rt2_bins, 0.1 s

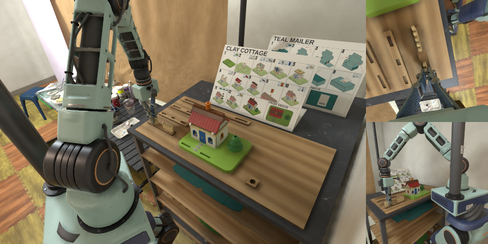R 281 422 51, 0 0 -100, -93 -36 0, 6. Base. Camera 113 -353 598, 30 74 -61, 89 -45 -11

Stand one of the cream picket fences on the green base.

0 129 124 138 128 128 128 255 128 128 128
